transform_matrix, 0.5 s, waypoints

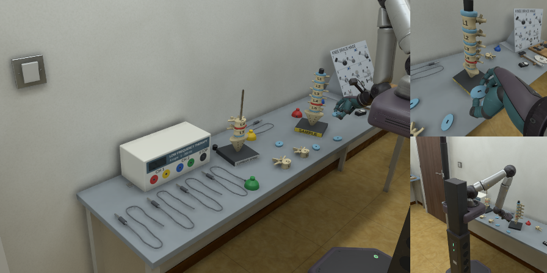R 398 -160 128, 40 34 -85, 65 -76 0, 21, tips 17 21 107, 17 70 108, 6 45 65, -10 42 59, -21 41 53. Base. Camera -308 1357 817, 62 -63 -46, -70 -72 4
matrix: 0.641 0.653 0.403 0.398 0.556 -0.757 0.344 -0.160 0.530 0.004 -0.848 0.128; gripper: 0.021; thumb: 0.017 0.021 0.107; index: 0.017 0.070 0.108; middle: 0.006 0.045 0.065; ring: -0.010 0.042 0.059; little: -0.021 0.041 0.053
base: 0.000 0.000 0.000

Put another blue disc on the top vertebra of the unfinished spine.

matrix: 0.673 0.608 0.421 0.452 0.515 -0.794 0.324 0.027 0.531 -0.001 -0.847 0.214; gripper: 0.006; thumb: 0.017 0.023 0.106; index: 0.018 0.066 0.107; middle: 0.006 0.044 0.066; ring: -0.010 0.041 0.059; little: -0.021 0.040 0.054
